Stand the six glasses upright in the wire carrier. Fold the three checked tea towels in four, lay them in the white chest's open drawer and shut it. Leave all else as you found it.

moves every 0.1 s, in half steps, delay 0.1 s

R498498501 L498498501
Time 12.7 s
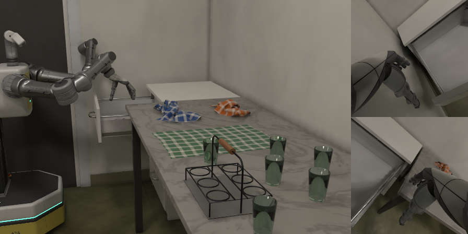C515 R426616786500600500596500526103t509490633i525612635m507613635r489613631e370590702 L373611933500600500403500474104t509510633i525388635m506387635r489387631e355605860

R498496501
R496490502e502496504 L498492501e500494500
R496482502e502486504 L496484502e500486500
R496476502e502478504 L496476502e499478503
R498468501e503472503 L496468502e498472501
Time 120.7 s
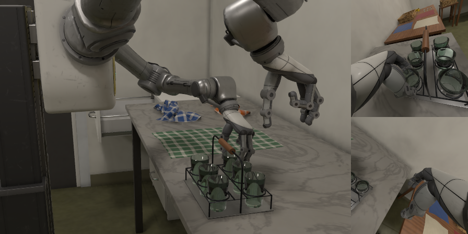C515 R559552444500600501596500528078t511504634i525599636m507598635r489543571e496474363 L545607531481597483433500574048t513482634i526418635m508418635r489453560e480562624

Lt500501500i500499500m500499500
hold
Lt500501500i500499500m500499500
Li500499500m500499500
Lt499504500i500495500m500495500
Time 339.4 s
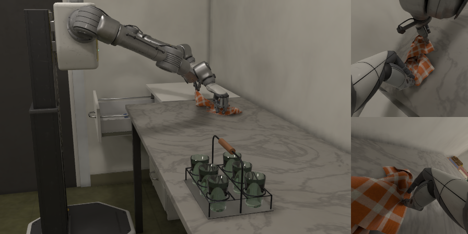C515 R560623735500600501573500432009t516532634i516569635m507547581r489543572e494549679 L535604795500600500414500552000t517459635i522446636m507452568r489454560e433531835

R512502482t500501500 Lt502483494
R512502482 Lt502483494
R505500487 Lt502483494
R501500493 Lt502483494
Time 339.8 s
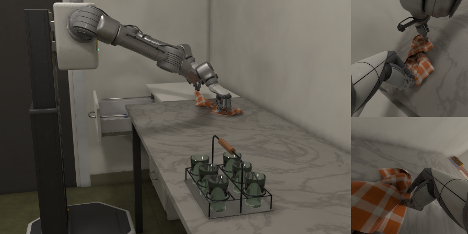C515 R563623732500600501573500432009t516533634i516569635m507547581r489543572e495549677 L535604795500600500414500552000t517459635i522446636m507452568r489454560e433531835

Lt502483494
Lt502483494
R497498497t500499500i500503501 Lt502483494
R497488497t499497500i499504501 Lt502483494
R494476501t500498500 Lt502483494
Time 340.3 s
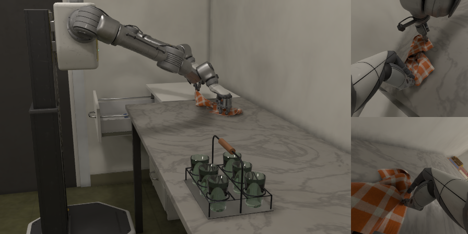C515 R564623732500600501573500432009t516533634i516569635m507547581r489543572e496549676 L535604795500600500414500552000t517459635i522446636m507452568r489454560e433531835

R483472512t500497500i500502500 Lt502483494
R472476525 Lt502483494
R463486536498498501500 Lt502483494
R461494536i500500499 Lt502483494
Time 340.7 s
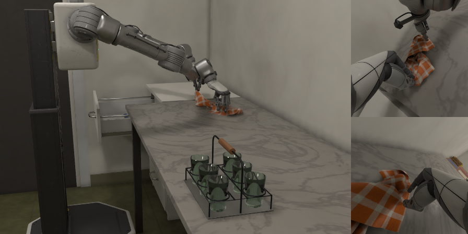C515 R561619735500600501573500432013t515530634i516572636m507547581r489543572e496548676 L535604794500600500414500552000t517459635i522446636m507452568r489454560e433531835

R464502533 Lt502483494
R472506525 Lt502483494
R480514515 Lt502483494
R491516504 Lt502483494
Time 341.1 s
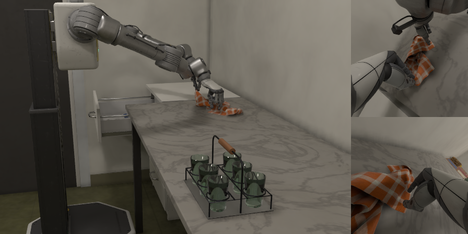C515 R554618742500600500574500433014t515529634i516572635m507547581r489543572e493549682 L535605795500600500414500552000t517459635i522446636m507452568r489454560e433531835

R495510498 Lt502483494
R498502496 Lt502483494
Lt502483494
Lt502483494
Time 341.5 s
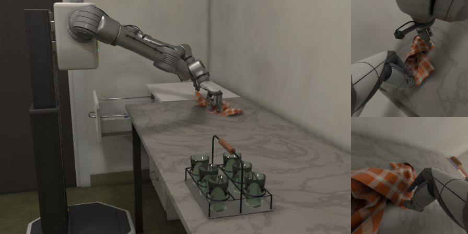C515 R553621743500600500574500433014t515529634i516572635m507547581r489543572e491550684 L535604795500600500414500552000t517459635i522446636m507452568r489454560e433531835

R497498497 Lt502483494
R492500497e498494505 Lt502483494
R487502495 Lt502483494
R489500496 Lt502483494
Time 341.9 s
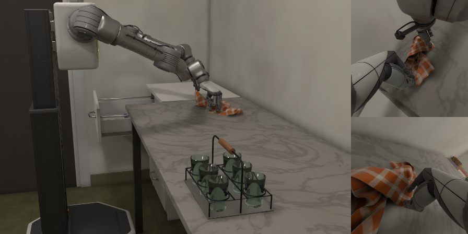C515 R552622743500600500574500433014t515529634i516572635m507547581r489543572e491550684 L535604795500600500414500552000t517459635i522446636m507452568r489454560e433531835

Lt502483494
Lt502483494
Lt502483494
Lt502483494
R498500496 Lt502483494
R498504496 Lt502483494
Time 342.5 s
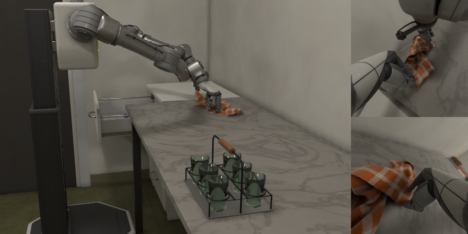C515 R551622743500600500574500433014t515529634i516572635m507547581r489543572e492550683 L535605795500600500414500552000t517459635i522446636m507452568r489454560e433531835

R497506497 Lt502483494
R497504497 Lt502483494
R498506496 Lt502483494
Lt502483494
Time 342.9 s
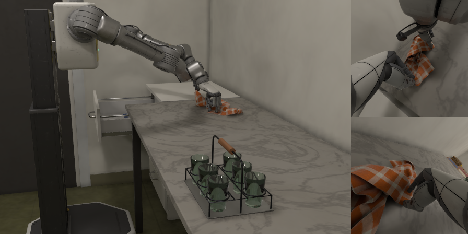C515 R551623743500600500574500433013t515530634i516572635m507547581r489543572e491550684 L535604795500600500414500552000t517459635i522446636m507452568r489454560e433531835

Lt502483494
R497504497 Lt502483494
Lt502483494
Lt502483494
Lt502483494
Rt500501500 Lt502483494
Rt501504500i500497500 Lt502483494
Lt502483494
Rt501504500i500496500 Lt502483494
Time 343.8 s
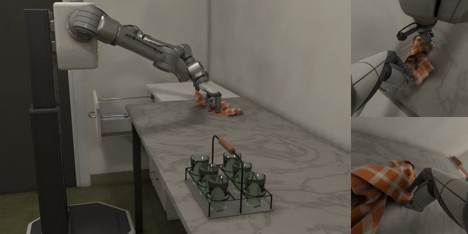C515 R551623743500600500574500433013t515530634i516572635m507547581r489543572e491550684 L535604795500600500414500552000t517459635i522446636m507452568r489454560e433531835

R498506494t501504500i500496500 Lt502483494
Ri500496500 Lt502483494
R496504495t500504500i500495500 Lt502483494
Rt501504500i501495500 Lt502483494
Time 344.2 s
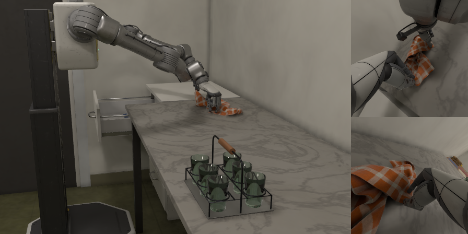C515 R552623743500600500574500433007t516534634i516568635m507547581r489543572e491550684 L535604795500600500414500552000t517459635i522446636m507452568r489454560e433531835

Ri501494500 Lt502483494
R497506497t501504500i501494500 Lt502483494
Ri501493499 Lt502483494
R496504500502500499500t501504500i501492499 Lt502483494
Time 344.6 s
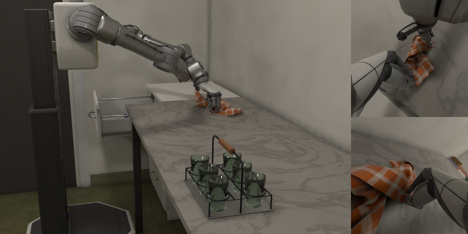C515 R552623743500600499574499433001t516538634i517565636m507547581r489543572e491550683 L535604794500600500414500552000t517459635i522446636m507452568r489454560e433531835

Rt501504500i501492499 Lt502483494
Ri501494499 Lt502483494
R496506495t501504500i501494499 Lt502483494
Rt501504500i501494499 Lt502483494
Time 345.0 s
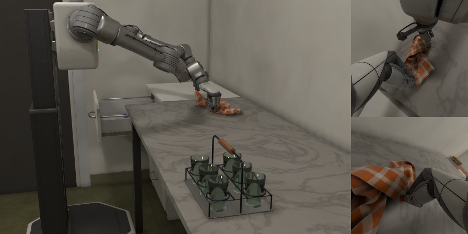C515 R552623743501600500574499433000t517541634i517559636m507547581r489543572e491550683 L535604795500600500414500552000t517459635i522446636m507452568r489454560e433531835

R496504495t500502499i500497499 Lt502483494
Rt501507498i501491497m500500498r500501498 Lt502483494
R497506497t501513496i502487495m500500496r500500497 Lt502483494
Rt502515495i503486495r500500497 Lt502483494
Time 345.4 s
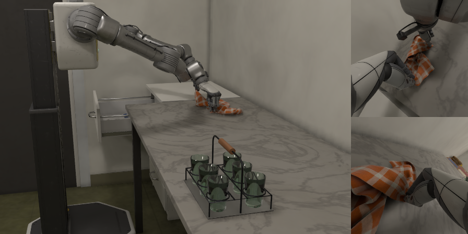C515 R552623743501600500574499433000t517540635i518556636m507547580r489543571e491550683 L535604795500600500414500552000t517459635i522446636m507452568r489454560e433531835

Rt502516495m500500496r500500497 Lt502483494
R497504497t502516495i502486495m500500497r500500497 Lt502483494
Rt502516495i501486495m500500497r500500497 Lt502483494
Rt502516495m500500497r500500497 Lt502483494
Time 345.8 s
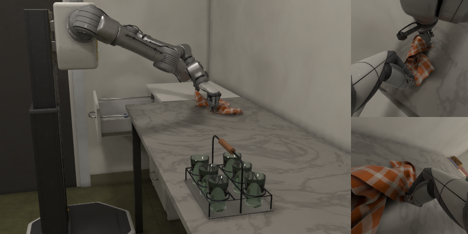C515 R551623743501600500574500433000t517541635i519556636m507547575r489544567e491550683 L535604795500600500414500552000t517459635i522446636m507452568r489454560e433531835

Rt502517495m500500497r500501497 Lt502483494
Rt502516495m500500497r500501497 Lt502483494
Rt502516495m500500497r500501497 Lt502483494
R498502494t502518495i502484494m500501497 L498496496t502483494
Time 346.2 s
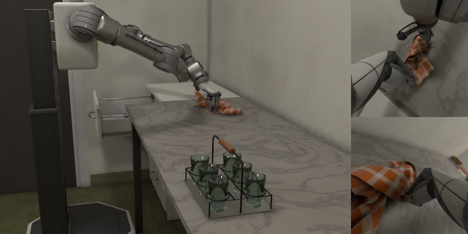C515 R551623743501600500574500433000t517541635i519556636m507547571r489544563e491550683 L535604795500600500414500552000t517459635i522446636m507452568r489454560e433531835

R497490484498494501500t502519494i502483493r500501498 L492488491t502483494
R496474471498488501500t502519494m500501498 L484478483t502483494
R497454458501480502500t502518494i500482493m500501499r500502499 L476468475503498501500t502483494
R496442451501476502500t502518494 L471460469t502483494
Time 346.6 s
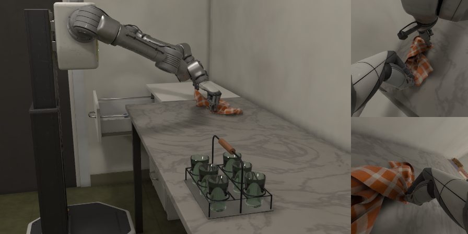C515 R551621741501600499577499436000t517542635i521557636m507548568r489545561e495550677 L533603793500600500414500552000t517459635i522446636m507452568r489454560e432530836

R494436446501474502500t502518494 L470458467500498500500t502483494
R492438447501474502500t502518493e536468412 L469460470500496500500t502483494
R490440448499478503500t502519493 L471460469t502483494
R488440448499482503500t502519493 L472458471500498500500t502483494
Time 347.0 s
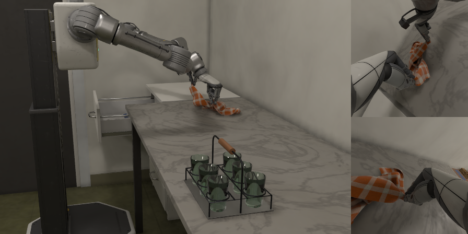C515 R551608730500600500587500451000t517542636i520556636m507549568r489547560e503545657 L528594787500600501413500550000t517459635i522446636m507452568r489454560e428527838

R487442445499482503500t502519493 L474454470498498501500t502483494
R484444444500482504500t502519493 L476454471499498503500t502483494
R482444444500482504500t502519493 L479452472t502483494
R484444444500482504500t502519493e509462431 L482452473t502483494
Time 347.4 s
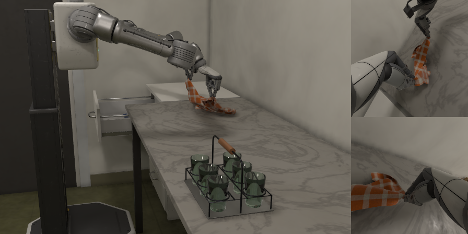C515 R548596719499600500593501463000t517541635i520556636m507549568r489547560e507539641 L522585781500600500412500548000t517459635i522446636m507452568r489454560e426524840

R485442445501482502500t502519493 L484450474499500503500t502483494
R483442446501482502500t502519493 L485448476t502483494
R483444446500482504500t502520493 L485448476500500504500t502483494e514468496
R485444445500482504500t502520493 L485448476t502483494e514468496
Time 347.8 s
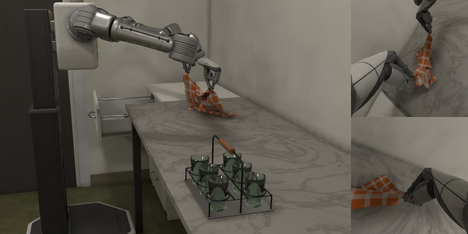C515 R545584708498600500597502476000t517541635i520555636m507549568r489547560e509532625 L519575776499600500412499548000t517459635i522446636m507452568r489454560e426519841

R484444444499482503500t502520493 L485448476t502483494e512468497
R482444444499482503500t502520493 L486450478499500503500t502483494e508472499
R483442446502482504500t502520493 L486446478t502483494e513476494
R484442448502484504500t502520493 L486448478499500503500t502483494e513478494
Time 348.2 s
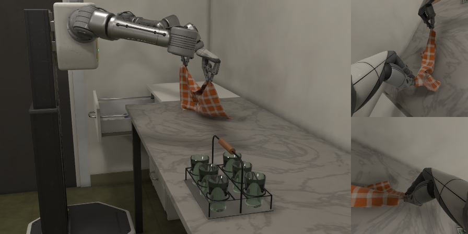C515 R542573697496600499599504489000t517541635i520555636m507549568r489547560e507524610 L517564772497600500412497548000t517459635i522446636m507452568r489454560e427512841

R483442446499484503500t502520493 L485448476499500503500t502483494
R483444446499482503500t502520493 L486450478t502483494
R485442445501482502500t502520493 L486446478499502503500t502483494
R483444446502482504500t502520493 L486448478500502504500t502483494
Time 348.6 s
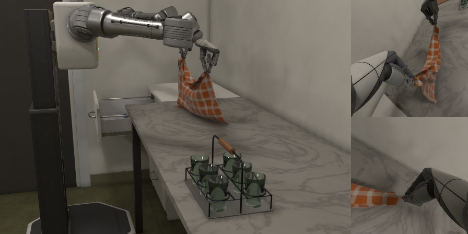C515 R539562687495600499600505500000t517541635i520555636m507549568r489547560e502515596 L514555767496600499412497548000t517459635i522446636m507452568r489454560e429507840

R483444446500482504500t502520493 L486448478t502483494
R484444448499482503500t502520493 L486448478t502483494
R486448452501484502500t502520493 L487452480499500503500t502483494
R486454458501486502500t502520493 L488458481t502483494
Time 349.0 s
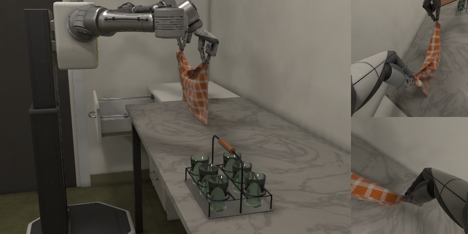C515 R536549674493600498599507516000t517541635i520555636m507549568r489547560e494506583 L511543762494600499413495548000t517459635i522446636m507452568r489454560e431501839

R489462465499488503500t502520493 L489466485t502483494
R491470475499492503500t502520493 L492474491t502483494
R494484485501496502500t502520493 L494486496501500502500t502483494
R496494495t502520493 Lt502483494
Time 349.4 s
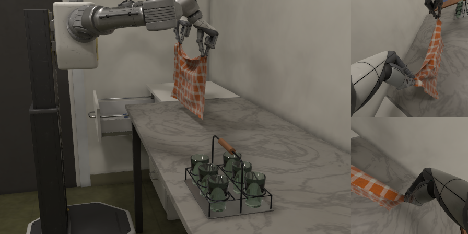C515 R534541666492600498597508524000t517541635i520555636m507549568r489547560e488499575 L509535759493600499413494548000t517459635i522446636m507452568r489454560e432497838

Rt502520493 Lt502483494
Rt502520493 Lt502483494
Rt502520493 Lt502483494
Rt502520493 Lt502483494
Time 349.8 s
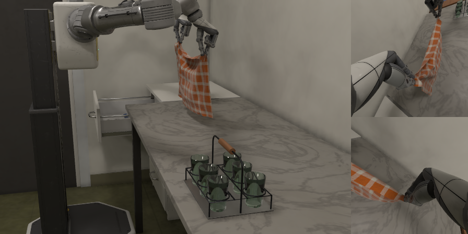C515 R534541666492600498596509525000t517541635i520555636m507549568r489547560e487499574 L509535759492600499413493548000t517459635i522446636m507452568r489454560e433496838

R496498502t502520493 Lt502483494
Rt502520493 L496498502t502483494
Rt502520493 Lt502483494
Rt502520493 Lt502483494
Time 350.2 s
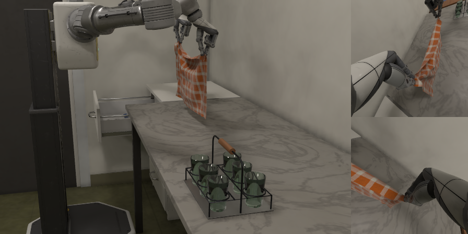C515 R533541666492600498597509525000t517541635i520555636m507549568r489547560e487499575 L509535759492600499413493548000t517459635i522446636m507452568r489454560e432496838

R498498501t502520493 Lt502483494
Rt502520493 Lt502483494
Rt502520493 Lt502483494
Rt502520493 Lt502483494
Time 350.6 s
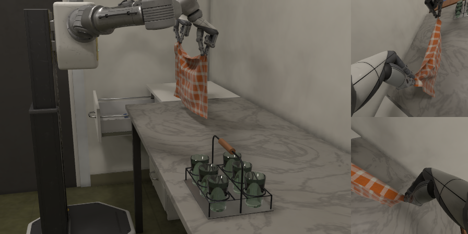C515 R533541666492600498597509525000t517541635i520555636m507549568r489547560e487499575 L509535759492600499413493548000t517459635i522446636m507452568r489454560e432496838

Rt502520493 Lt502483494
Rt502520493 Lt502483494
Rt502520493 Lt502483494
Rt502520493 Lt502483494
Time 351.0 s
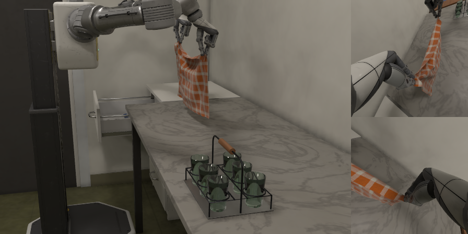C515 R533541666492600498597509525000t517541635i520555636m507549568r489547560e487499575 L509535759492600499413493548000t517459635i522446636m507452568r489454560e432496838

Rt502520493 Lt502483494
Rt502520493 Lt502483494
Rt502520493 Lt502483494
Rt502520493 Lt502483494
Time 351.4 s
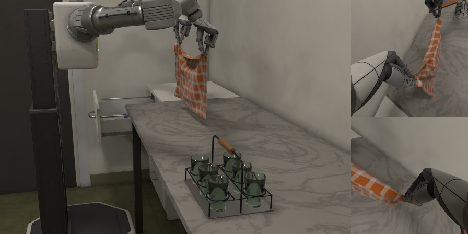C515 R533541666492600498597509525000t517541635i520555636m507549568r489547560e487499575 L509535759492600499413493548000t517459635i522446636m507452568r489454560e432496838

Rt502520493 Lt502483494
Rt502520493 Lt502483494
Rt502520493 Lt502483494
Rt502520493 Lt502483494
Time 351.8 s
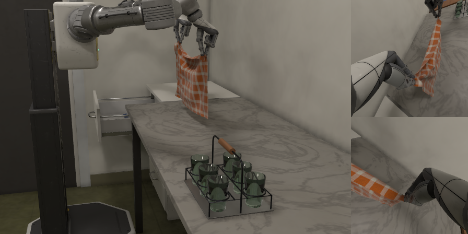C515 R533541666492600498597509525000t517541635i520555636m507549568r489547560e487499575 L509535759492600499413493548000t517459635i522446636m507452568r489454560e432496838

Rt502520493 Lt502483494
Rt502520493 Lt502483494
Rt502520493 Lt502483494
Rt502520493 Lt502483494
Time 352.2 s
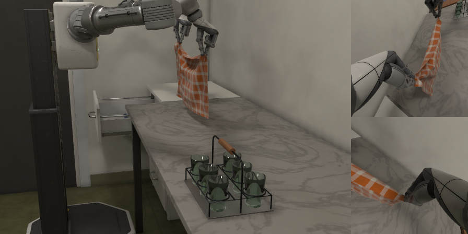C515 R533541666492600498597509525000t517541635i520555636m507549568r489547560e487499575 L509535759492600499413493548000t517459635i522446636m507452568r489454560e432496838

Rt502520493 Lt502483494
Rt502520493 Lt502483494
Rt502520493 Lt502483494
Rt502520493 Lt502483494
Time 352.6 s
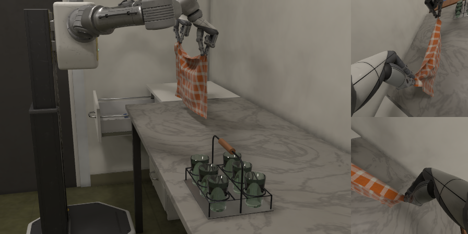C515 R533541666492600498597509525000t517541635i520555636m507549568r489547560e487499575 L509535759492600499413493548000t517459635i522446636m507452568r489454560e432496838

Rt502520493 Lt502483494
Rt502520493 Lt502483494
Rt502520493 Lt502483494
Rt502520493 Lt502483494
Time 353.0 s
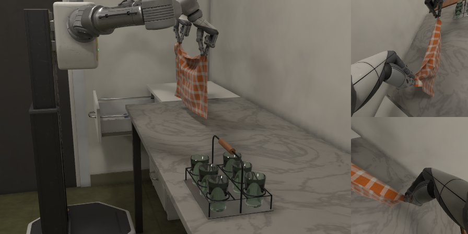C515 R533541666492600498597509525000t517541635i520555636m507549568r489547560e487499575 L509535759492600499413493548000t517459635i522446636m507452568r489454560e432496838

Rt502520493 Lt502483494
Rt502520493 Lt502483494
Rt502520493 Lt502483494
Rt502520493 Lt502483494
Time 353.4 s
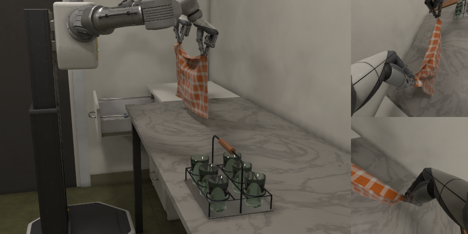C515 R533541666492600498597509525000t517541635i520555636m507549568r489547560e487499575 L509535759492600499413493548000t517459635i522446636m507452568r489454560e432496838

Rt502520493 Lt502483494
R496504500t502520493 L496502502t502483494
R494516496499500498500t502520493 L493516503t502483494
R495530493t502520493 L493530505497498499500t502483494
R502542495t502520493e500518500 L499544507t502483494
